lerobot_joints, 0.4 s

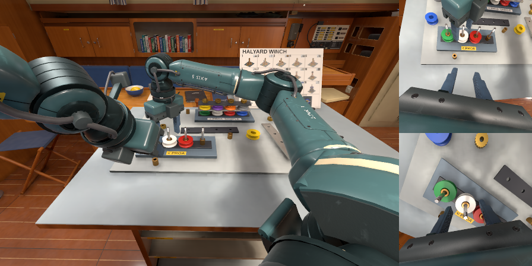R joints 98 48 -88 88 -85 99 33, 510 -270 67, 0 0 -100, 12 -99 0, 62. L joints 149 -5 -123 105 -53 24 37, 384 -155 137, 35 -47 -81, -81 -59 0, 38. Torso joints 251. Base. Head -40 33. Camera 97 -57 369, 64 -54 -55, -64 -77 0
{"right_j1.pos": 98.1, "right_j2.pos": 47.9, "right_j3.pos": -87.6, "right_j4.pos": 87.6, "right_j5.pos": -84.9, "right_j6.pos": 98.6, "right_j7.pos": 33.1, "right_grip.pos": 56, "left_j1.pos": 149.3, "left_j2.pos": -4.9, "left_j3.pos": -122.6, "left_j4.pos": 105.1, "left_j5.pos": -52.8, "left_j6.pos": 24.1, "left_j7.pos": 36.8, "left_grip.pos": 34, "t1.pos": 251.4, "forward.pos": 0.0, "left.pos": 0.0, "turn_left.pos": 0.0, "pan.pos": -40.0, "tilt.pos": 33.4}

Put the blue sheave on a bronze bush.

{"right_j1.pos": 103.0, "right_j2.pos": 38.9, "right_j3.pos": -85.3, "right_j4.pos": 71.9, "right_j5.pos": -84.9, "right_j6.pos": 103.0, "right_j7.pos": 25.1, "right_grip.pos": 64, "left_j1.pos": 149.3, "left_j2.pos": -4.9, "left_j3.pos": -122.6, "left_j4.pos": 105.1, "left_j5.pos": -52.8, "left_j6.pos": 24.1, "left_j7.pos": 36.7, "left_grip.pos": 34, "t1.pos": 251.3, "forward.pos": -0.1, "left.pos": 0.1, "turn_left.pos": 0.0, "pan.pos": -40.0, "tilt.pos": 33.4}
